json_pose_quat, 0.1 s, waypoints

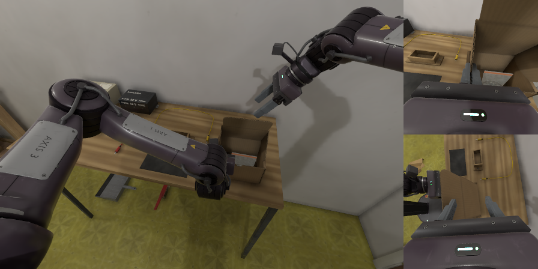R 629 -50 287, 2 56 -83, 100 -2 1, 69. L 567 54 126, 92 2 -38, 3 -100 2, 2. Base. Head 13 44. Camera 137 18 617, 70 16 -70, 22 -97 0
{"right": {"position": [0.629, -0.050, 0.287], "rotation": [0.200, -0.682, -0.671, -0.213], "gripper": 0.069}, "left": {"position": [0.567, 0.054, 0.126], "rotation": [0.002, -0.831, -0.018, -0.556], "gripper": 0.002}, "base": [0.000, 0.000, 0.000], "head": [0.225, 0.769]}

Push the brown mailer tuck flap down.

{"right": {"position": [0.601, -0.019, 0.269], "rotation": [0.197, -0.689, -0.662, -0.218]}, "left": {"rotation": [0.002, -0.832, -0.018, -0.554], "gripper": 0.003}, "head": [0.217, 0.771]}
